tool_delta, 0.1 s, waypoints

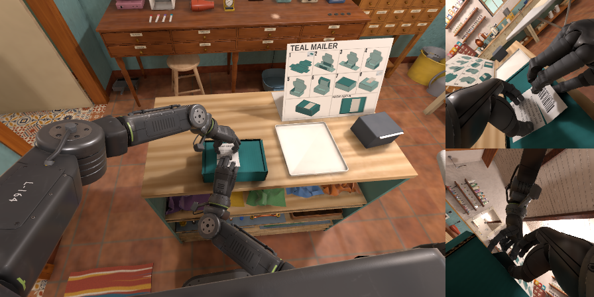R 17 586 351, 31 39 87, 0 -91 41, 24, tips 13 20 104, 20 56 105, 5 56 105, -8 34 55, -18 33 50. L 14 603 413, 2 100 0, -98 2 -17, 40, tips 13 -12 104, 20 -65 105, 6 -65 105, -8 -34 55, -17 -33 50. Base. Head -8 55. Camera 1511, 0 82 57, 100 0 0

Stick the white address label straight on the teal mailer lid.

R480484451499500500501t502498501i500500500m500500500r500500499l500500500 L500499509502500500486t498487498i500500500m500500500r500501500l499500499 B500501500 E497499
